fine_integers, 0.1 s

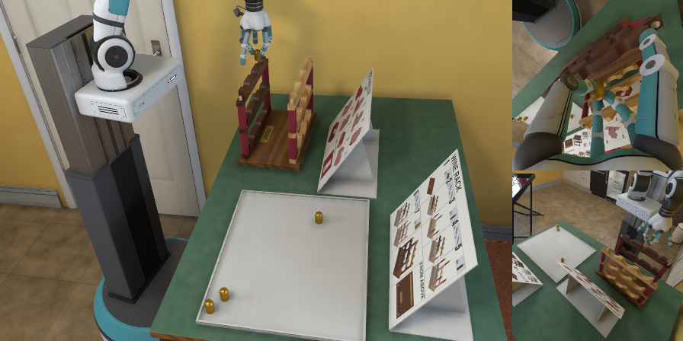R 382 367 355, 0 -1 -100, 99 16 0, 17, tips 0 -16 145, 91 -30 145, 9 13 146, -10 14 146, -89 -29 145. Base. Camera 1048 -1117 1043, -35 72 -60, 92 38 -7
38177,36741,35457,20354,23892,-86,1682,0,-1641,14523,9094,-2988,14470,947,1304,14596,-979,1355,14628,-8930,-2894,14477,0,0,0

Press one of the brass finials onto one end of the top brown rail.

36889,42197,35750,20301,24042,-60,216,0,1503,12061,9070,-2991,14482,-826,-1100,12406,838,-1143,12431,-8973,-2977,14502,-1,-3,1
